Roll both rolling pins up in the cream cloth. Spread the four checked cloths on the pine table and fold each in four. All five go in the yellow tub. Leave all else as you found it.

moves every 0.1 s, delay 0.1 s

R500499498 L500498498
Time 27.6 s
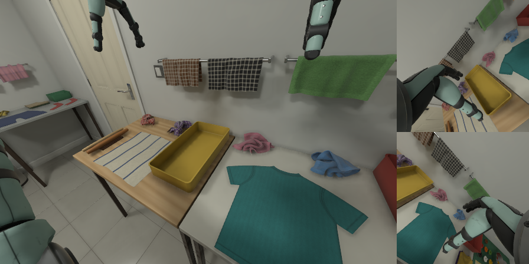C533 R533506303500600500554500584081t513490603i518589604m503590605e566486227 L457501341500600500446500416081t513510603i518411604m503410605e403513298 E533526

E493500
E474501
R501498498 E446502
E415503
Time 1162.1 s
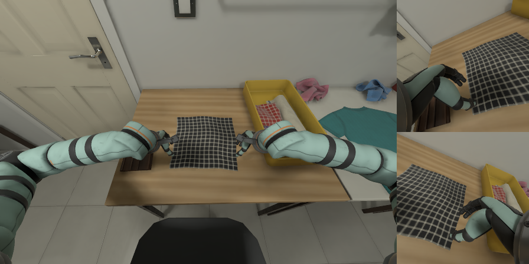C554 R535616316467594492529518594044t512511604i518568605m503568605e613578273 L473617317532594493526483405044t512489604i518432605m503432605e393583283 E500546

R496503523506489488500t500497500i500503500m500503500 L508503524506512512500t500503500i500498500m500497500
R496505523505489488500 L508504524506511512500i500498500m500498500
R496506522505490489500t500497500i500502500m500502500 L508506523505509510500t500503500m500498500
R496507520505492491500i500502500m500502500 L506508521505508508500i500498500m500498500
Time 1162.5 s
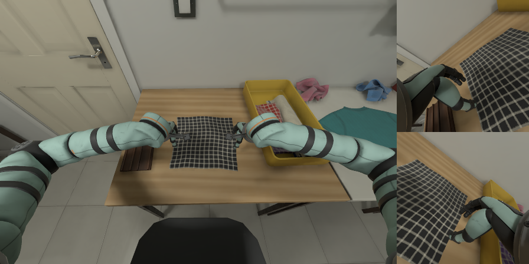C554 R534619326487599495513507599049t512509604i518570605m503571605e607579280 L477619328513599497511495401049t512492604i518430605m503430605e401582289 E500546

R497512517503494494500 L504512518504507507500
R497517514502495496500 L503517515503505505500t500501500i500498500
R498520511502496497500m500501500 L502520510502503503500m500499500
R499522507502498498500 L501521507
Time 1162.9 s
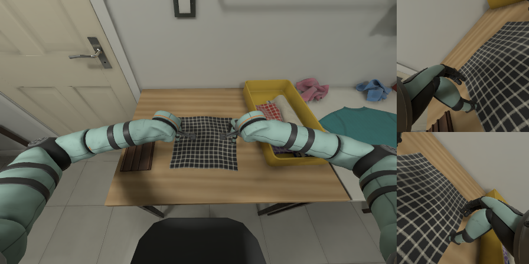C554 R533625335498600499503501600053t512507604i518572606m503572605e602581283 L479625337501600501500501400053t512493604i518428605m503428605e406584291 E500546

R500519503 L501518503501501500500
R499513500t500499500 L500514500
R499508498 L499509498
R500504498 L499504498
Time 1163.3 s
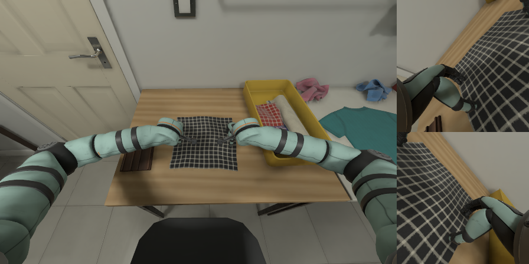C554 R532633337500600500501500600053t512507604i518572605m503573605e600586282 L479633339500600502498502400054t512494604i518427605m503427605e407587290 E500546

R500501499 L500501499
hold
hold
hold
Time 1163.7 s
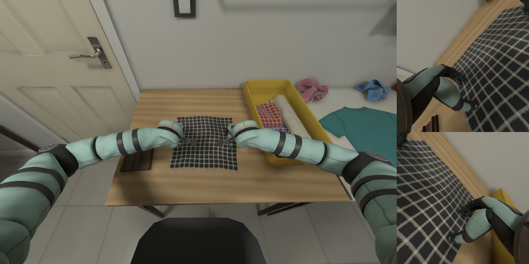C554 R532635337500600500502500600054t512506604i518572605m503573605e600587281 L479635339500600502498502400054t512494604i518427605m503427605e407588289 E500546

L500499499
R500499499 L500500499
R500500499 L500501499
R500500499 L500502499
Rt501502500i499499500m500499500 L500503499t501497500i499502500m500501500
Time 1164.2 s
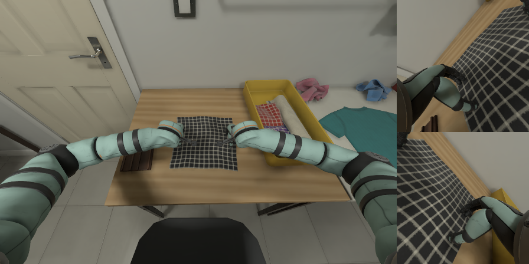C554 R532636337500600501502499600054t512506604i518572605m503573605e600587281 L479636339500600503498503400054t512494604i518427605m503427605e408588289 E500546

R500500500t501508500i499495500m500497500 Lt501492500i499505500m500502500
Rt500503500i500499500m500499500 L499502499t501497500i500502500m500501500
R499501500t500508500i500495500m500497500 Lt501499500m500501500
Rt500510499i500494499m500495499
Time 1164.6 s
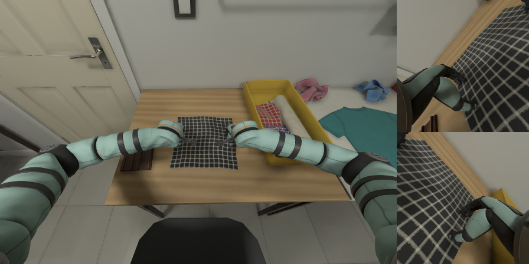C553 R532636338500600501502499600049t513509605i518570606m503571605e600587282 L479636340500600502498502400051t512493604i518430605m503429605e408588290 E500546

R500501499t501507500i500496500m500496500
Rt501510499i500494500m500495500 Lt501497500i500501500
Rt501506500i500496500m500496500 L500501499t501490500i500506500m500502500
Rt500504500 Lt501483499i499511500m500505500
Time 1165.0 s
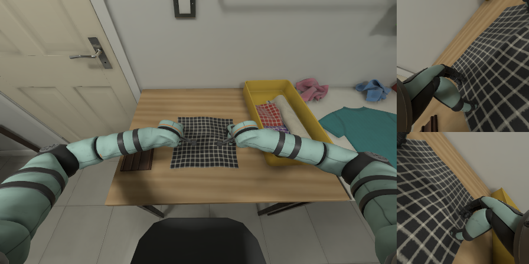C554 R532636338500600501502499600036t513517604i518565605m503566605e600587282 L479636340500600502499502400051t512493604i518430605m503429605e408588290 E500546

Rm500497500 Lt501479498i499513499m500507500
Rt500499500 Lt502476495i499514497m500509498
Rt500497500i500501500m500501500 Lt501485497i500510498m500508499
Rt500495500i500503500m500502500 L500501499t500496500i500504500
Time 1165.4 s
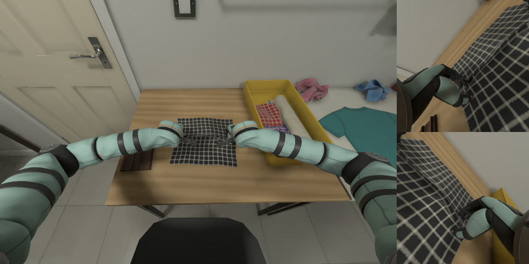C554 R532636337500600500502500600031t513519604i518562605m503563605e600587281 L479636340500600502499502400017t514471601i517445604m503437604e408589290 E500546

R500500499t500494500i500504500m500503500 Lt499503502m500503501
Rt500494501i500505501 L500501498t499505502i500499501m500502501
Rt500494501m500502501 Lt500505502
R500501499 L500502499
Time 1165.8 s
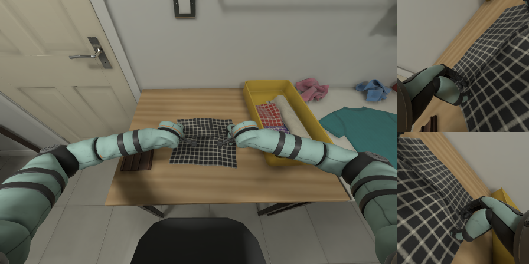C554 R532636338500600501502499600040t513513604i518566606m503566605e600587281 L479636340500600503499503400014t513471602i517447604m503442604e408589290 E500546

Ri500502500 Lt500505502i501498501m500501501
Rt500502500i500498500m500499500 Lm500500501
Rt500509499i500494499m500498499 Lt499509502i501495501m500498501
R500501499t501515498i500490499m500496499 Lt499513502i500491501m500495501
Rt501519496i500488498m500494499 Lt499514502i500491501m500494501
Rt501513497 Lt500515501i500491500m500494500
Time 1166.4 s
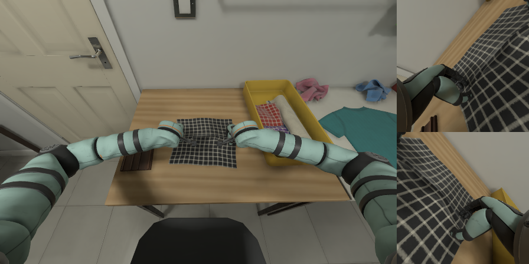C554 R532636338500600500502500600033t513518604i518562605m503564605e600587282 L479636340500600503499503400018t513473603i518443605m504441605e408589290 E500546

Rt500504499i500496499m500496500 Lt500515501i500493500m500495500
Rt500498501 L499502498t500515501m500496500
R499500499t499495502i500502501 Lt500514501i500499500
Lt500512501i500502500m500499500
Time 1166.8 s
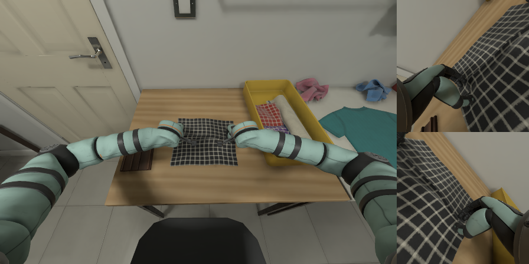C554 R532636337500600501502499600015t514529602i517554604m503559604e600587281 L479636340500600502499502400035t513482604i518434605m503435605e408589290 E500546

R500501499t500496501 L500501498t500510501m500501500
R500501499i500502501m500500501 Lt500499501i500504500m500504500
Rt500494501i500504501m500501501 L500502499t501487498i500506499m500503499
Rt500492501i500506501m500502501 Lt502473494i499513497m500506498
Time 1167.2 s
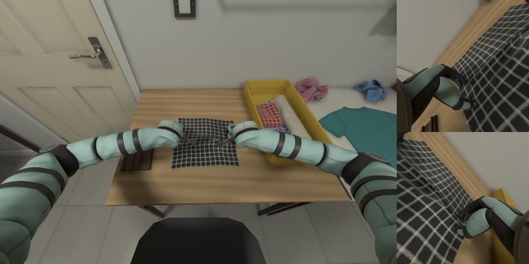C554 R532636338500600501502499600018t513526603i517555604m503559604e600587281 L479636340500600502499502400041t512489605i518436605m503436605e408588290 E500546

Ri500506501m500503501 Lt501496500i500501500m500501500
Rt499493501i500506501 Lt501496500i500504500m500503501
R500501499t499494501i500506501m500503501 Lt501492498i500509499m500507500
Rt499495501i501506500m500503500 L500501499t501491498i500510498
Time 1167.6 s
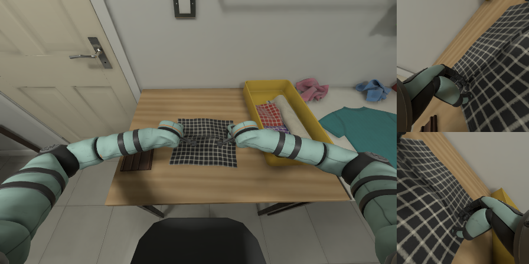C554 R532636338500600501502499600027t513520604i517558605m503560605e600587281 L479636340500600502498502400021t513474603i517443604m503439604e408589290 E500546

R500501499t500495501i501505500m500503500 L500502499t500495499i500505499m500505499
Lt499502501m500502500
Ri500500501m500501500 Lt499504502i500499501m500500501
Ri500498500m500499500 L500502498t499505502i500498501
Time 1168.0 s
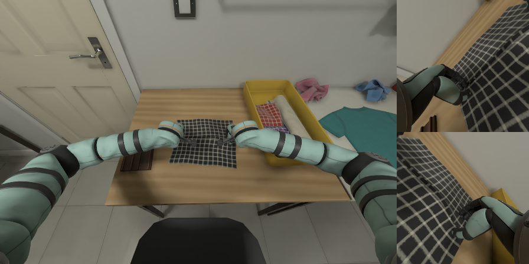C554 R532636338500600500502500600034t513517605i518564606m503563605e600587281 L479637340500600503498503400008t514469602i517451603m504446604e408589290 E500546

Lt499506502i500498501
Rt501500500 Lt499506502i500497501m500499501
Rt501509498i499494499m500498499 Lt499508502i500495501m500497501
Rt501518496i499489498m500495499 L499502499t499510502i500492501m500495501
R499500499t502524493i499485496m500493498 Lt499511502i500492501m500495501
R499500499m500494499 Lt499511502i500492501m500495501
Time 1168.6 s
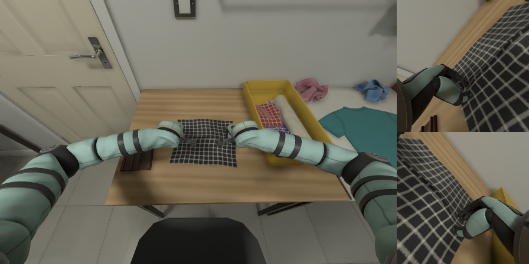C554 R532636338500600500502500600017t513527603i517555604m503559604e600587281 L479636340500600503499503400014t513472603i517446604m504444604e408589290 E500546

R500500499t500506498i500495499 Lt499512502i501494501m500496501
R500500499t499497502i500501501 L500502498t499512502i501495501
Rt499494503i500502502m500500501 Lt499512502
R499501499t499494503 Lt500512502m500498501
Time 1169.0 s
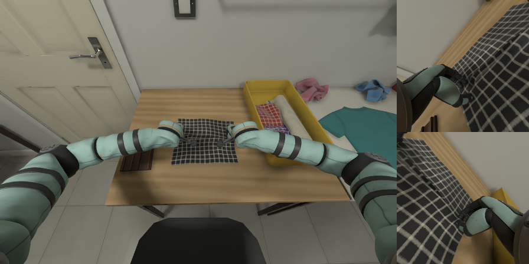C554 R532636337500600501502499600004t514536600i517549603m503555603e600587281 L479636340500600503499503400025t513477604i518439605m504440605e408589290 E500546

Rt500494502i500503501 Li500501500m500499501
Rm500500501 L499502498t500511501i499502500m500501500
R500502500t500496501i501503501 Lm500501500
Rt500496501i501503501 Lt500501500
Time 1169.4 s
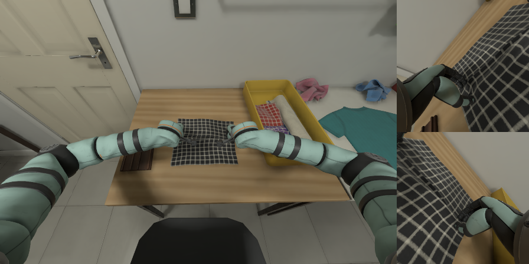C554 R532636338500600501502499600009t513531602i517550604m503554604e600587281 L479636340500600502499502400030t513482605i518440606m504440606e408589290 E500546

Rt500494502i500504502m500502502 L500502499t501489499i500506499m500503499
Rt499492502i500506502m500503502 Lt502479495i500512497m500507498
R500501499t499492502m500503501 Lt503471490i500517494m500509496
R500502499t500492501i500506501m500503501 Lt502479493i500512496m500508498
